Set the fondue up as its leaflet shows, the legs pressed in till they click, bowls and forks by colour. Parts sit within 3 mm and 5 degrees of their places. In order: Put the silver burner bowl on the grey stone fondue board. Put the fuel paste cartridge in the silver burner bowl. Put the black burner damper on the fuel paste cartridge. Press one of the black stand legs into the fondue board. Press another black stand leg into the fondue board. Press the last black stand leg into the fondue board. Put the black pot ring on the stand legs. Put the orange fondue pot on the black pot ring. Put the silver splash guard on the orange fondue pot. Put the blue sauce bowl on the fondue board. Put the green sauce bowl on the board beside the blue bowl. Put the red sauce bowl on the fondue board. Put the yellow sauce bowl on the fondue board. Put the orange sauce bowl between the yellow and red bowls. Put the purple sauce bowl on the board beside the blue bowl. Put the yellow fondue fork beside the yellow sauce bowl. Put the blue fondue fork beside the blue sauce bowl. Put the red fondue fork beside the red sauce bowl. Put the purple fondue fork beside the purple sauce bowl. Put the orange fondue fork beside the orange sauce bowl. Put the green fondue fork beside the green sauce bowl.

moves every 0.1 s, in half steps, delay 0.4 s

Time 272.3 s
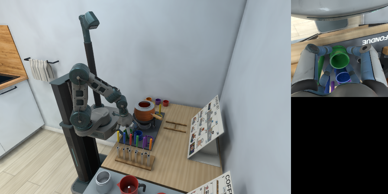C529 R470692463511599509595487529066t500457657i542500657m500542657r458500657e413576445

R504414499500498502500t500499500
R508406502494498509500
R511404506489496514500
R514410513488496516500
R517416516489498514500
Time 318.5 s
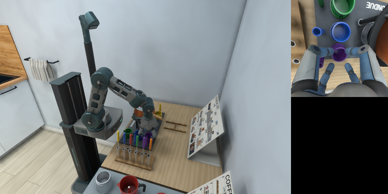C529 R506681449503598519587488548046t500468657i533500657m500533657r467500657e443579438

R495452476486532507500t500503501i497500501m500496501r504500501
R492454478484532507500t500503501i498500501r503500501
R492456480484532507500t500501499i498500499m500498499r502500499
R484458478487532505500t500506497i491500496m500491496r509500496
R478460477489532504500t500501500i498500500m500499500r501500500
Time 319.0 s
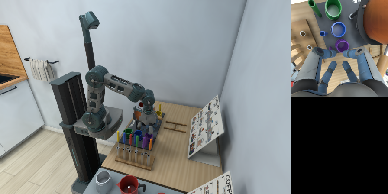C529 R505667442503599513598495517029t500476657i524500657m500524657r477500657e437577439

R471466475493532503500r498500501
R464474476496532501500r496500502
R456480474498534502500
R451484473500536502500
R451484469500536500500
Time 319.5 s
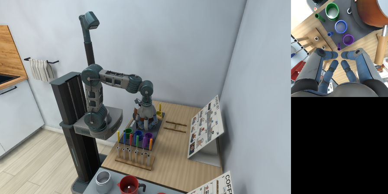C529 R501656436500600501599500488020t500480656i519500656m500519656r482500656e430576440

R456480466500536500500
R463474463500536500500
R468468460500536502500
R472466459500536502500
R476464460500538500500
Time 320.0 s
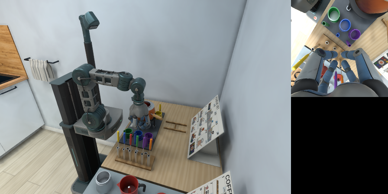C529 R489651428501600500590499456024t500479657i521500657m500521657r479500657e418576441

R475466464500536500500
R470470467500534502500e486498499
R465476474500532502500
R459482481500530500500
R453492492500524500500
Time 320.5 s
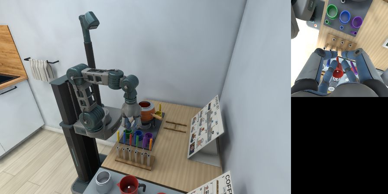C529 R481642417501600500569500428024t500479657i521500657m500521657r479500657e413576443

R445498500500516500500
R452506504
R468512505
R485512505
hold
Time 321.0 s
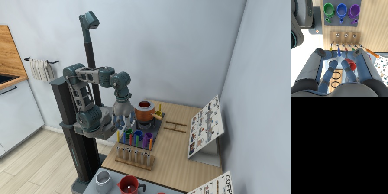C529 R470637412500600500548500412024t500479657i521500657m500521657r479500657e404577446

hold
hold
R500520500
R500540500
R498554500500500502500
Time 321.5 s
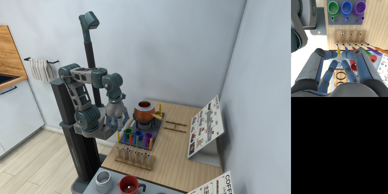C529 R464639413501600500547500412024t500479657i521500657m500521657r479500657e400577448

R496560499
R496560501501500504500
R498558502502500509500
R498548500502500509500
R498536500501500506500
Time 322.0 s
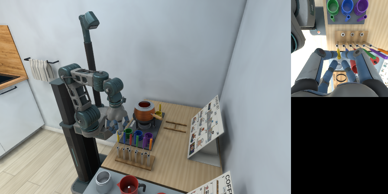C529 R463648413499600500547501412024t500479657i521500657m500522657r479500657e401577447

R498520502
hold
hold
Rt500505500i496500500m500495500r505500500
hold
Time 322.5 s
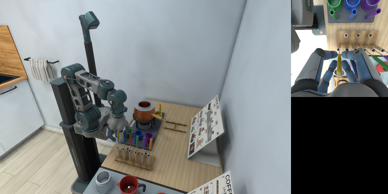C529 R462661413493600502546505412024t500479657i521500657m500522657r479500657e406576444

Rt500505500i496500500m500495500r505500500
Rt500505500i496500500m500495500r505500500
Rt500505500i496500500m500495500r505500500
Rt500505500i496500500m500495500r505500500
Rt500499500i496500501m500499500r501500500
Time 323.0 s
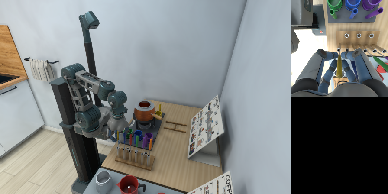C529 R462661413493600502546505412015t500484657i518500657m500517658r483500657e406576445

Rt500503499i498500499m500496498r504500498
Rt500507496i491500495m500489494r511500494
Rt500512494i485500491m500483491r517500491
Rt500509495i488500493m500486493r514500493
Rr513500493
hold
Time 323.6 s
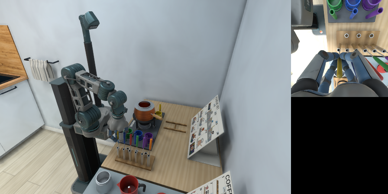C529 R462661413493600502546505412008t500487658i514500658m500514658r487500658e406576445

hold
R498476502498500498500
R496452501497500493500
R491436502498500491500
R491428502500500492500t500510495i487500493m500485492r514500492
R493424503501500494500i485500492m500483491r516500491e478504508
R493424503500500498500t500512493i484500490m500481489r518500489e487500501
R496420501
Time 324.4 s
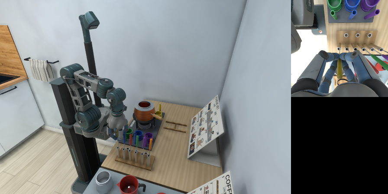C529 R462655413497600500547502412007t500488657i513500657m500513658r487500657e400577447

R504416501t500512494r518500490
R511420506i484500491
R515426514
R524434522
R533444530
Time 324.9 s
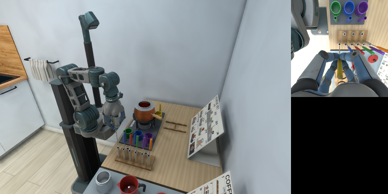C529 R460633414501600500547499412006t500488657i513500656m500513657r488500657e398578448

R539458537
R546470543
R556482553
R564492563
R568496572
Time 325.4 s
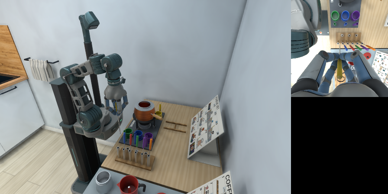C529 R466615419500600500547499412006t500488657i513500656m500513657r488500657e405577445

R571496579
R570498583
R568498584
R565498586
R563498587
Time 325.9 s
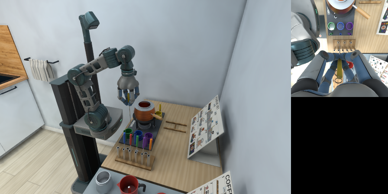C529 R482611436500600500547500411006t500488657i513500656m500513657r488500657e419577443

R561500589
R558500590
R553500593
R551502595
R549502595e571506540
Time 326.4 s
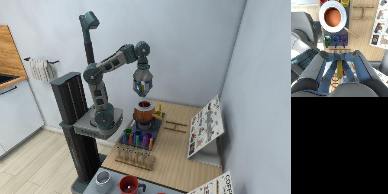C529 R500611459500600500547500411006t500488657i513500656m500513657r488500657e438576447

R547502596
R544502598
R542504599
R540504601
R536504598
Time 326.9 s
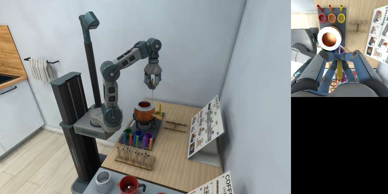C529 R514611484500600500546500411006t500488657i513500656m500513657r488500657e458577458

R531506595
R526510587
R521520572
R520532560
R516544548
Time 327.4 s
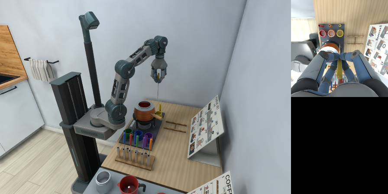C529 R525612511500600500547500412006t500488657i513500656m500513657r488500657e474580477

R512554539
R507566526e502512498
R505572515
R503566505
R502552502
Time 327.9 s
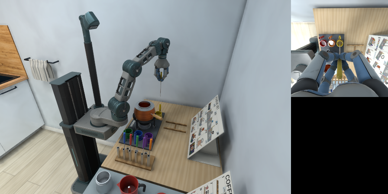C529 R530620529500600500547500412006t500488657i513500656m500513657r488500657e480583486

R500528500
R498508498
hold
R500500500
hold
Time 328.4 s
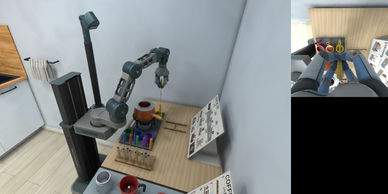C529 R531637532500600500547500412006t500488657i513500656m500513657r488500657e479585484

R498502498
R497506495
R498508498
R500508500
R500508500
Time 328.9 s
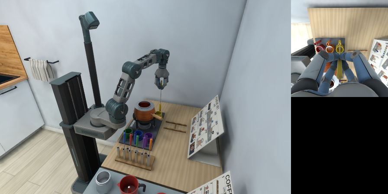C529 R531637532500600500547500412006t500488657i513500656m500513657r488500657e479585484

R498508500
R498508498
R500510500
hold
R500502500
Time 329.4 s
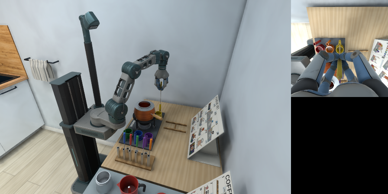C529 R531640531500600500547500412006t500488657i513500656m500513657r488500657e478585484

hold
hold
R502516500e504518501
R502536500e504534501
R500554500
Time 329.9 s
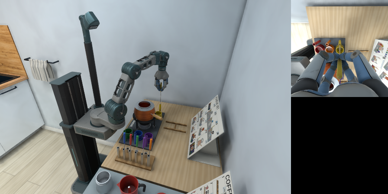C529 R531641531500600500547500412006t500488657i513500656m500513657r488500657e478586484

R500560502
R500560502500500500500
R500554502498500502500
R502542502
R502530500
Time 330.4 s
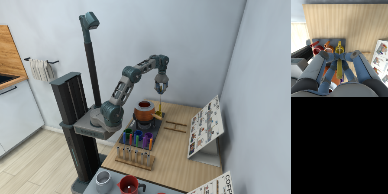C529 R531651532500600500547500412006t500488657i513500656m500513657r488500657e478595484

R500516498
Ri485499492m499481489r518499490
hold
Rt500510495i487499493m499484491r515499491
Rt500507496i490499495m499488493r512499494
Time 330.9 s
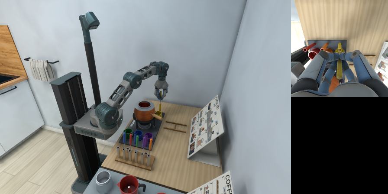C529 R531662532499600499547499412006t500488657i513500656m500513657r488500657e479603485

Rt500503499i497500498m500496498r504500498
Rt500499500i501500500m500501500r499500500
R500498500t500497500i503500500m500503500r497500500
Rt500495500i505500500m500505500r495500500
R500500500t500492500i509500500m500508500r492500500
Ri505500501m500506500
Rt500496500m500503500r496500500
Rt500499500
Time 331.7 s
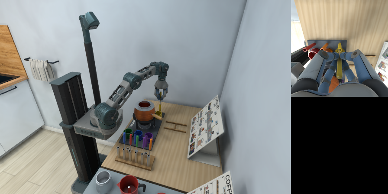C529 R531661532499600499547499412013t500485657i516500657m500516658r485500658e479604485

hold
hold
hold
R500476500
R498450500
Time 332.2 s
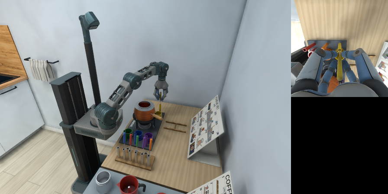C529 R531661532499600499547499412024t500478658i521500658m500522658r478500658e479604485

R500428500502500498500
R500416500
R500422498e495424505
R500436498e490428510
R498444498e485440513
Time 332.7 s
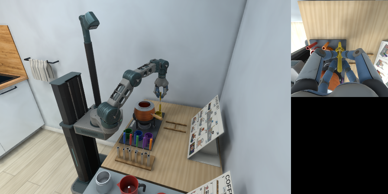C529 R531652532500600500547500412024t500478658i521500658m500522658r478500658e479596484

R494444490e481460510
R492438482e485480505
R488436471e487490495
R485442458
R478454448
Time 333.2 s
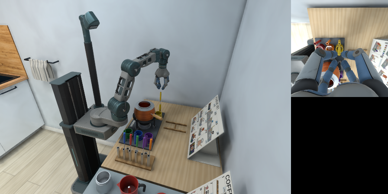C529 R531633531500600501547500412024t500478658i521500658m500522658r478500658e476580486

R474466441
R468474432
R460478420
R454480408
R453482404
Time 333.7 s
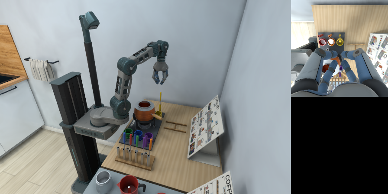C529 R526620519500600500547500412024t500478658i521500658m500522658r478500658e470577480

R453486404
R455488406e445500443
R453488404e444502445
R454490402
R453494404
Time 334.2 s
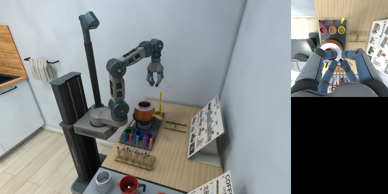C529 R514615495501600500547500412024t500478658i521500658m500522658r478500658e454576464

R453496406
R453498404
R453502404
R453504404
R453504404
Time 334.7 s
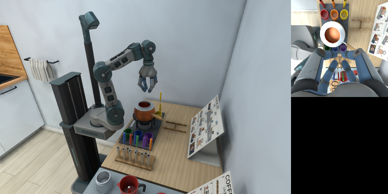C529 R502613469500600500547500412024t500478658i521500658m500522658r478500658e438577452

R453506404
R453510404e459498493
R455514406e464498494
R455514406e472498498
R459518413
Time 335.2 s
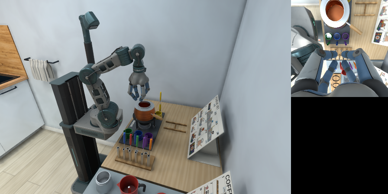C529 R489614443500600501547500412024t500478658i521500658m500522658r478500658e423578449

R465522425
R470532438
R478544452
R485556464
R489566475
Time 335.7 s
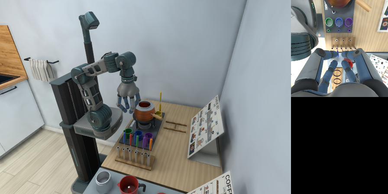C529 R477618419500600501547500412024t500478658i521500658m500522658r478500658e416577448

R493566486
R497558495
R498538498
R500516500
hold
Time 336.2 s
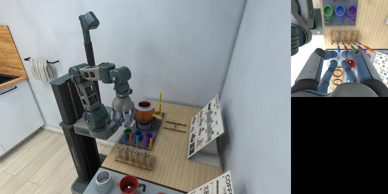C529 R473634410500600500547500412024t500478658i521500658m500522658r478500658e413577449

R500500500
hold
R500510500
R498530498
R497546497
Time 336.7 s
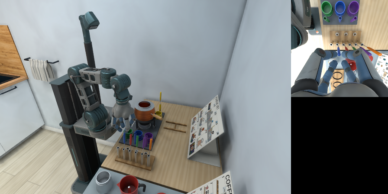C529 R473639410500600500547500412024t500478658i521500658m500522658r478500658e412578449

R496556499
R496560501502500502500e503496488
R498562502503500507500
R498554500502500509500
R500544502501500506500
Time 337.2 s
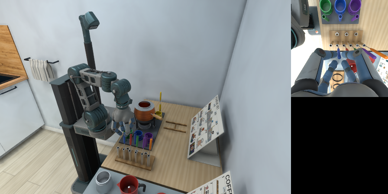C529 R472648410500600500547500411024t500478658i521500658m500522658r478500658e412578449

R498528502499500504500
R498512500500500502500
R500502500
hold
Rt500505500i494500500m500494500r506500500
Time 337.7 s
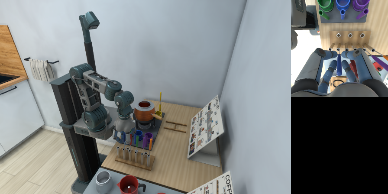C529 R471661410494600501546504411024t500478658i521500658m500522658r478500658e416576445

hold
Rt500505500i494500500m500494500
Rt500505500i494500500m500494500r506500500
Rt500505500i494500500m500494500r506500500
Rt500505500i494500500m500494500r506500500
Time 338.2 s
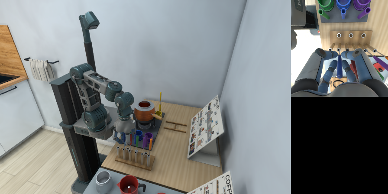C529 R471661410493600501546504411017t500482658i518500658m500518658r482500658e416576445

Rt500503498i495500497m500495497r505500497
Rt500507496i488500493m500489493r511500493
Rt500511493i482500488m500482488r518500488
Rt500512493i481500488m500481488r519500488
Rt500511494m500482490
Ri482500489r518500490
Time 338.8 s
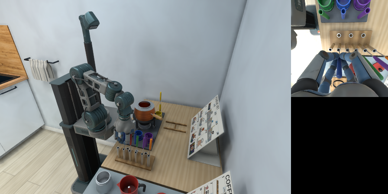C529 R471661410493600501546504411008t500486658i513500659m500513659r486500659e416576445

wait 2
R498478502499500496500
R496454501499500494500
R491436502498500491500
R492430500498500491500
R493426503
R493430503
